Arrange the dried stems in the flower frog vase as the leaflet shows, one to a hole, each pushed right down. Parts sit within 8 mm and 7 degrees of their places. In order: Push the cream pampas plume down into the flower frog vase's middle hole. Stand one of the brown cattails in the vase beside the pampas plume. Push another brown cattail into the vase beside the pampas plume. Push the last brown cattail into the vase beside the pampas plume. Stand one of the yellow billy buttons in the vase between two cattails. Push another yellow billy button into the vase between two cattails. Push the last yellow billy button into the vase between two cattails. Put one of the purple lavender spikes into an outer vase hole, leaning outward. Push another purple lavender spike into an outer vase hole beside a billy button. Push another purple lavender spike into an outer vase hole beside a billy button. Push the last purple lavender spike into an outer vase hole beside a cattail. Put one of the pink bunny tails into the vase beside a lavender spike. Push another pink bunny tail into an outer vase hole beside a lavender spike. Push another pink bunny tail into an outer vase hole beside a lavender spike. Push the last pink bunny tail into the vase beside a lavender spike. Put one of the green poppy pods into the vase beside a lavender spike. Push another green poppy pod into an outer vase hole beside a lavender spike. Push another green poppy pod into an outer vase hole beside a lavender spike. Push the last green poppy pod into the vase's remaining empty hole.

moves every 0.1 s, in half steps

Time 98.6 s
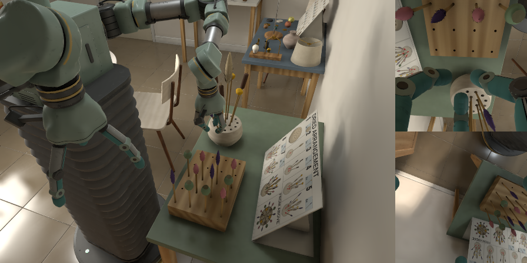C541 R451592331499600500545500589142t500418647i571541647m429541647e389551304 L510648419509599507402510483025t500521646i518490646m482490646e510568482

L513522399476500516500
L508518430483500510500
L504510460
hold
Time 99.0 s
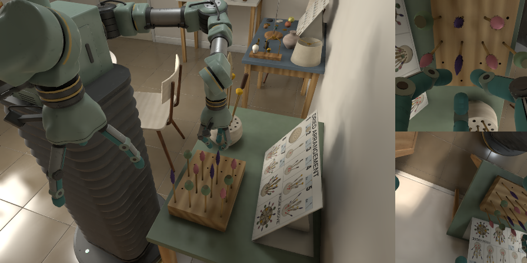C541 R451592331500600500545500589142t500418647i571541647m429541647e388551304 L512652404502600496402501483025t500521646i518490646m482490646e510575475

hold
hold
hold
L502514505500498500500
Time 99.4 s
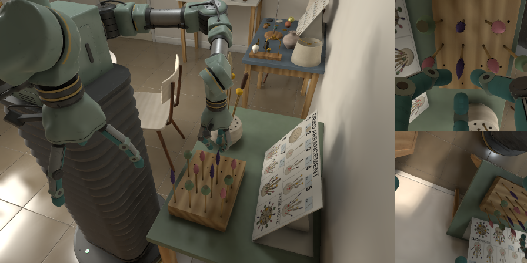C541 R451592331500600500545500589142t500418647i571541647m429541647e388551304 L512652404502600495401501483025t500521646i518490646m482490646e510575475

L506530507
L506554507
L504568506t500497500i498501500m502501500
L500568504t500497499i497502499m503502499
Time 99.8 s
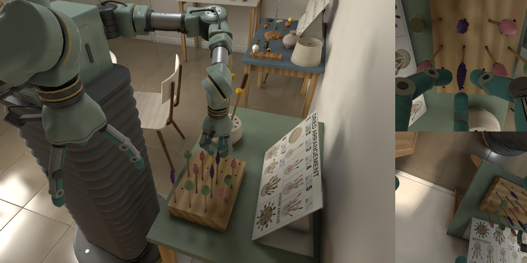C541 R451592331500600500545500589142t500418647i571541647m429541647e388551304 L513661404502600496402501482023t500519646i517490646m483490646e510580475

L498558504t500498500i498501500m502501500
L497536501t500497499i496502499m504502499
L497518501t500500501i500500501m500500501
Lt500497499i496502498m504502498
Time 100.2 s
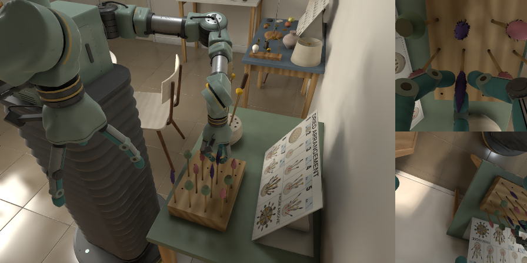C541 R451592331500600500545500589142t500418647i571541647m429541647e388551304 L513667404502600496402501482018t500517646i515492646m485492646e510585474

Lt500499501i499500501m501501501
L498498504t500496501i497502501m503502501
Lt500497501
Lt500495500i496502500m504502500
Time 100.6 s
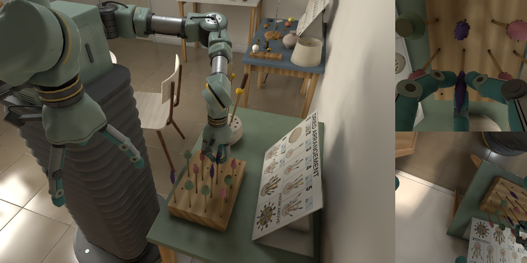C541 R451592331500600500545500589142t500418647i571541647m429541647e388551304 L513667404502600496402501482012t500514647i512493647m488493647e510585474

Lt500498499i498501499m502501499
Lt500494497i493504496m507504496
Lt500491495i488507493m512507493
Lt500488494i485509491m515509491
hold
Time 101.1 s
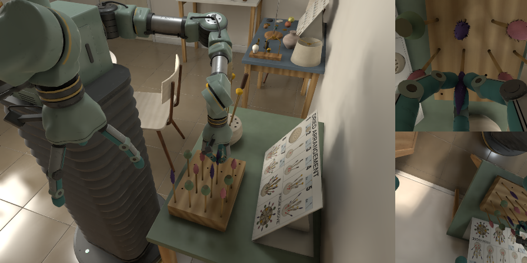C541 R451592331500600500545500589142t500418647i571541647m429541647e388551304 L513667404502600496402501482007t500511646i511494646m490494646e510585474

Lm513508492
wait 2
L497466501
L497436501e502470501
L496410500
L495406502500498500500
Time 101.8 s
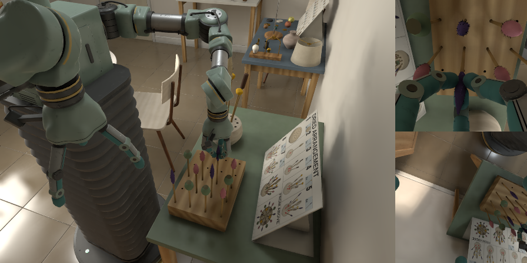C541 R451592331500600500545500589142t500418647i571541647m429541647e388551304 L513660404502600495402501482007t500511646i511494646m490494646e510581475

L501420507503492503500
L513440514504486506500
L534458538509476508500
L552468561512468512500
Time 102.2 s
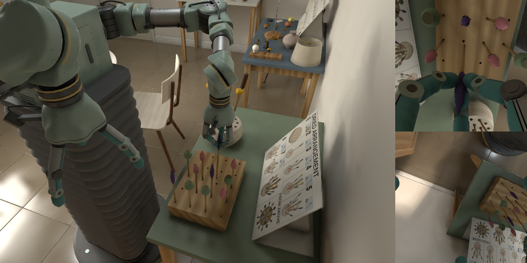C541 R451592331500600500545500589142t500418647i571541647m429541647e388551305 L514649406500600498403499476007t500511646i511494646m490494646e510574476

L568472585516460513500
L574474597516458513500
L577474605519456512500
L576474606519456510500
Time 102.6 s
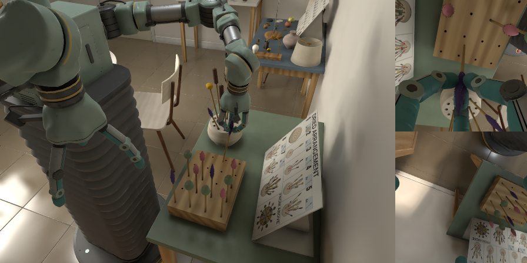C541 R451592331500600500545500589142t500418647i571541647m429541647e388551305 L526645420492600506411495454007t500511646i511494646m490494646e511571483

L576476608520456509500
L574480608520456509500
L571484609520456509500
L567490609520458509500m514507492
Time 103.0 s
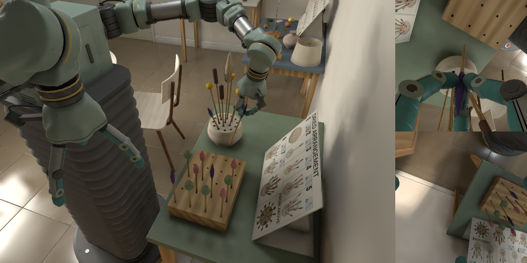C541 R451592331500600500545500589142t500418647i571541647m429541647e388551305 L538642437484598514425497433007t500511646i511494646m490494646e510569488

L564500610519458506500
L558510608520460504500
L547516594516468503500
L535518576514476502500
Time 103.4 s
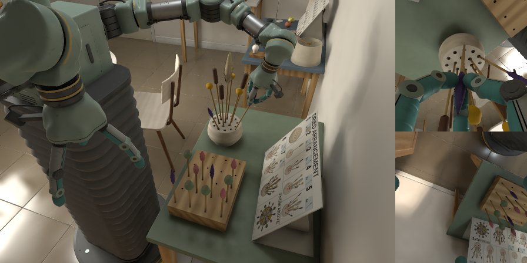C541 R451592331500600500545500589142t500418647i571541647m429541647e388551305 L548643454477595519442502418007t500511646i511494646m490494646e510570490

L519512547508486501500
hold
L501500509
hold
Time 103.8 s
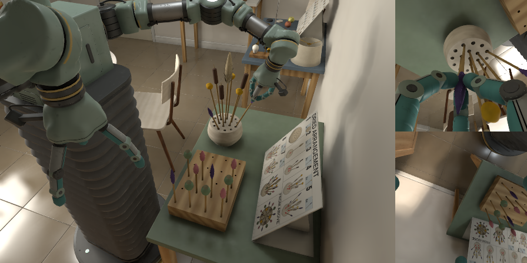C541 R451592331499600500545500589142t500418647i571541647m429541647e388551305 L550645460475594521447505415007t500511646i511494646m490494646e511571490

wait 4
L496498500
hold
hold
hold
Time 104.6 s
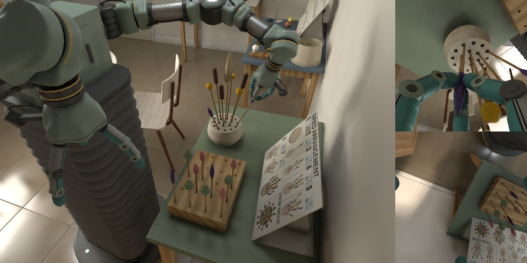C541 R451592331500600500545500589142t500418647i571541647m429541647e388551305 L550645460475594521447505415007t500511646i511494646m490494646e511571490

L496504505
L494510508
L494516508
L493520506
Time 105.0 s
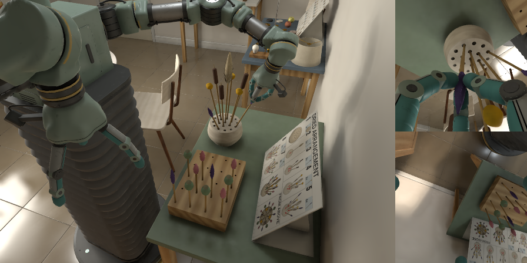C541 R451592331500600500545500589142t500418647i571541647m429541647e388551305 L550647461475594521447505415007t500511646i511494646m490494646e511572491

L491532505
L488542503
L483552508
L480554511
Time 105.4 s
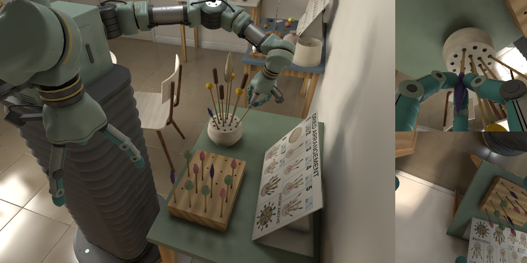C541 R451592331500600500545500589142t500418647i571541647m429541647e388551305 L549654461475594521447505415007t500511646i511494646m490494646e511576492

L482542512
hold
hold
hold
hold
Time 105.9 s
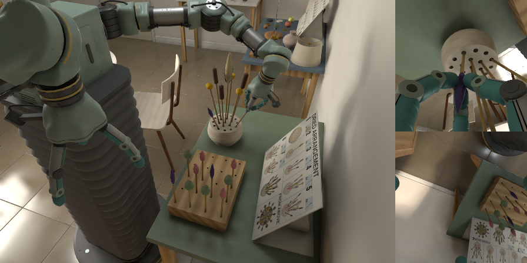C541 R451592331500600500545500589142t500418647i571541647m429541647e388551305 L547658462475594521447505415007t500511646i511494646m490494646e511579494

Lt500495497i493504496m507504496
Lt500501500i499500500m501500500
Lt500502500i501499500m499499500
Lt500502500i502499500m497499500
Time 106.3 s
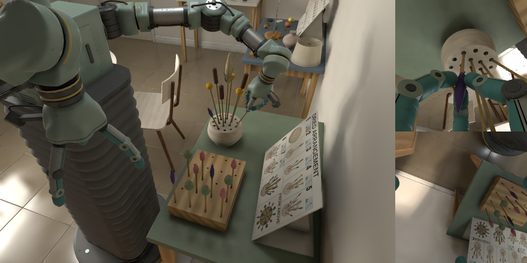C541 R451592331500600500545500589142t500418647i571541647m429541647e388551304 L547658462475594521447505415011t500513646i512493647m489493646e511579494

Lt500503500i503498500m497498500
hold
Lt500503500m498499500
Lm498499500
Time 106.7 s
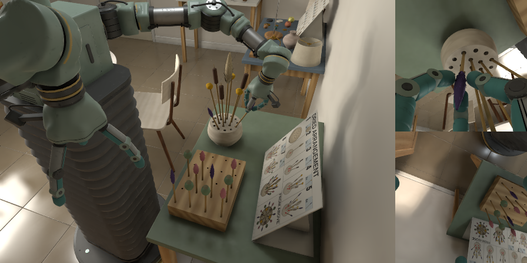C541 R451592331499600500545500589142t500418647i571541647m429541647e388551305 L547659463475594521447505415017t500517646i515492647m486492646e511579494

L503480497t500505500i503498500m496498500
L513452490i503498500
L520430483i503498500
L521424481498502499500
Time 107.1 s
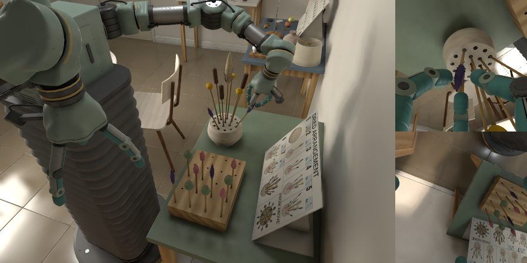C541 R451592332499600500545500589142t500418647i571541647m429541647e388551305 L550652461475594521447505415025t500521646i518490647m483490646e511576492

L507436468494510498500
L483456449491520496500
L457478423487528495500
L437494403487532495500
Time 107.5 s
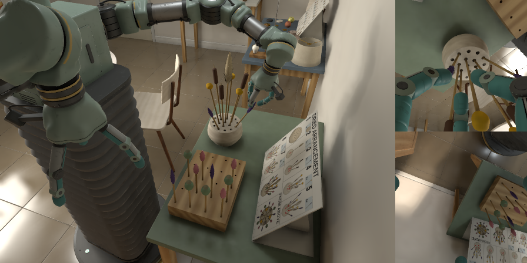C541 R451592331499600500545500589142t500418647i571541647m429541647e388551305 L547645452479596519439502421025t500521646i518490647m483490646e511571489

L425502390485532494500
L419506383485532494500
L418506382485530494500
L418508382486530492500e500518448
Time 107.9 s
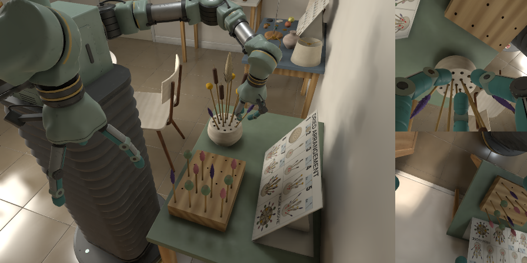C541 R451592331500600500545500589142t500418647i571541647m429541647e388551305 L535647433486598515426499433025t500521646i518490647m483490646e511571485

L418508382486530492500
L418508382486530492500
L418508382486528492500
L418508382486528492500
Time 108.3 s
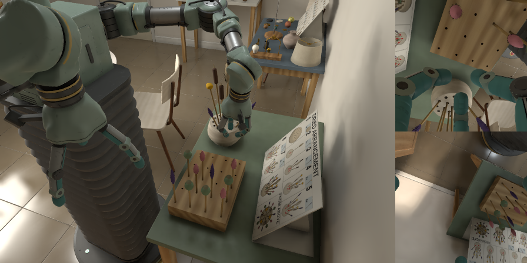C541 R451592331499600500545500589142t500418647i571541647m429541647e388551305 L523648413493599510416499446025t500521646i518490647m483490646e510573476

L416510386486528492500
L417512389484530491500
L425512401486526492500
L438512417488522493500
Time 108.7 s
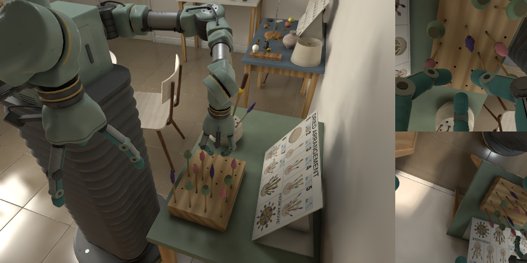C541 R451592331500600500545500589142t500418647i571541647m429541647e388551305 L511651395498600503408500460025t500521646i518490647m483490646e508575464

L455510442491514496500
L474506469494508498500
hold
hold
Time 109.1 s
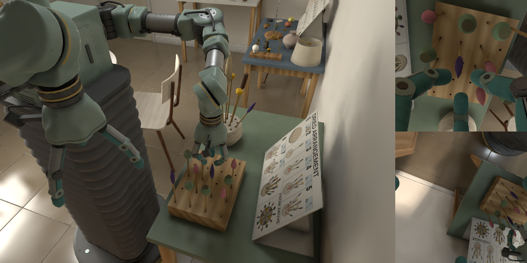C541 R451592331500600500545500589142t500418647i571541647m429541647e389551305 L506652389500600500406500465025t500521646i518490647m483490646e506576458

hold
hold
hold
hold
L500496504
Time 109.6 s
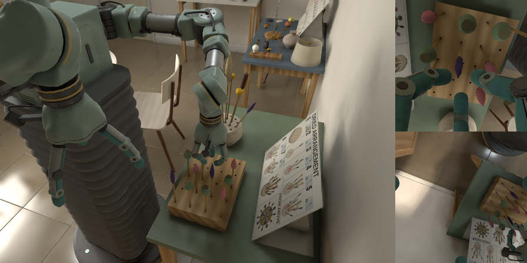C541 R451592331500600500545500589142t500418647i571541647m429541647e388551305 L506652389500600500406500465025t500521646i518490647m483490646e506577458

hold
hold
L502532505
L504566506t500497500i497501500m502501500
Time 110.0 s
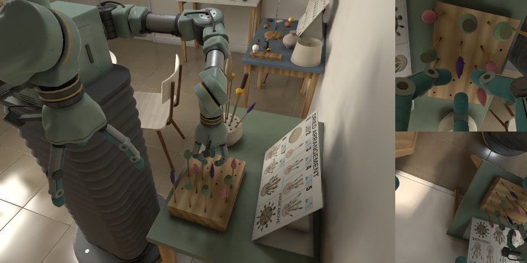C541 R451592331500600500545500589142t500418647i571541647m429541647e388551305 L507654389500600500406500465025t500521646i518490647m483490646e506577458

L504586506t500497499i496502498m503502499
L503580503498502499500t500498500i498501500m502501500
L501554503t500498499i496503498m503502499
L500528504t500494497i492505496m508505496
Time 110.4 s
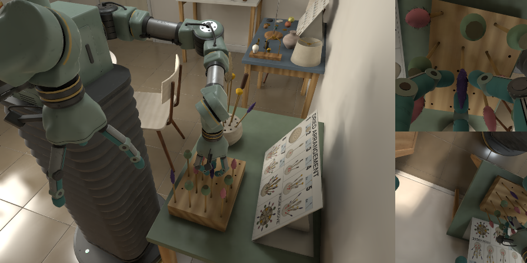C541 R451592331499600500545500589142t500418647i571541647m429541647e389551305 L508666389500600500406500466018t500518646i514492645m486492645e506585457

Lt500499500i499501500m501501500
Lt500497499i496502498m504502498
Lt500505502i501500503m495497503
Li500500502
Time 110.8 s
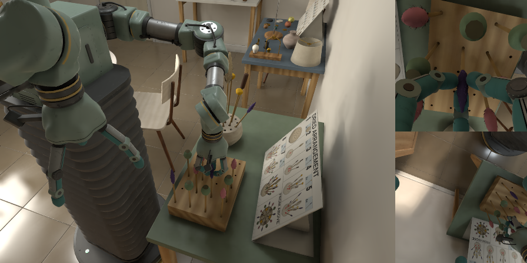C541 R451592331500600500545500589142t500418647i571541647m429541647e388551305 L508667390500600500406500466014t500517645i511494645m487493645e506586457

L499498502i500500502
Li497502501
Lt500498500i498501499m503502499
Lt500493498i492504496m509505496
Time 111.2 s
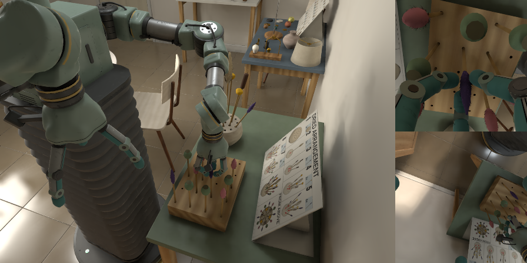C541 R451592331500600500545500589142t500418647i571541647m429541647e388551305 L508667390500600500406500466015t500519646i510495646m486492646e506586457

Lt500496500i498501500m504502500
Lt500497501m502501501
Lt500499499i499501499m501501499
Lt500495497i492505495m508505495
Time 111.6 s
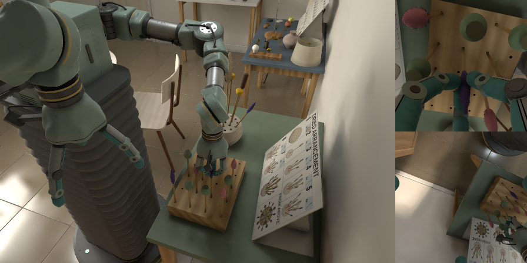C541 R451592331500600500545500589142t500418647i571541647m429541647e388551305 L508667390500600500406500466009t500516646i508496646m489493646e506586457

Lt500491494i487508490m513508491
Li488507492m512507493
Lt500490496
hold
hold
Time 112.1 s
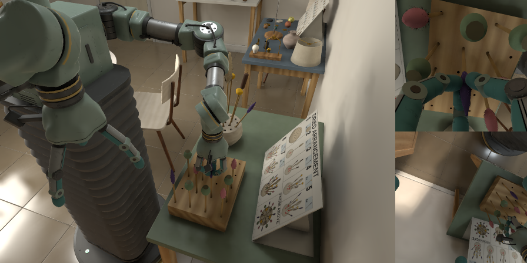C541 R451592331500600500545500589142t500418647i571541647m429541647e389551305 L508667390500600500406500466006t500515645i506497644m490494645e506586457

L497466503t500491496m511508494
L495434502500498500500
L493408501
L492402503
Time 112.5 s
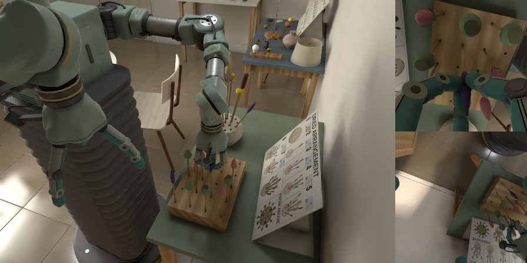C541 R451592331500600500545500589142t500418647i571541647m429541647e389551305 L507658389500600500406500465006t500515645i506497644m490494645e506581458

L500412515501490503500
L511422531501478507500e507462529
L526424557504468510500e512468549
L540420580508462512500
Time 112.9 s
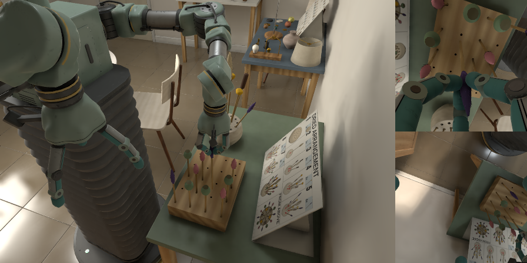C541 R451592331500600500545500589142t500418647i571541647m429541647e389551305 L509645394497600501411497454006t500515645i506497644m490494645e508573462

L552418596512460512500
L559422606512460512500
L562428609512460512500
L566432611512462512500
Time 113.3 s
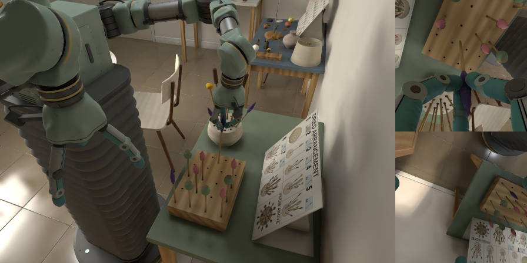C541 R451592331500600500545500589142t500418647i571541647m429541647e388551304 L519633411489599506424496435006t500515645i506497644m490494645e509566475

L570440612513462510500i489506494m511509493
L573446614513462510500
L574454616512462507500
L573460618510462507500
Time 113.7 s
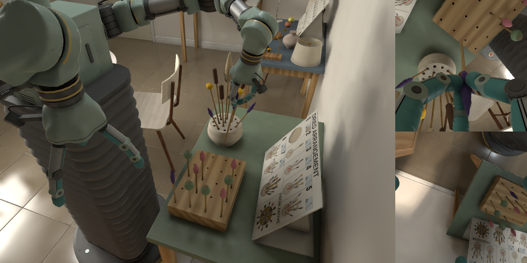C541 R451592331500600500545500589142t500418647i571541647m429541647e388551304 L530624429482598509439497421006t500515646i506497645m490494645e509560486

L575466621508462506500
L574472623507462505500
L573480625507460505500
L570488628505458504500
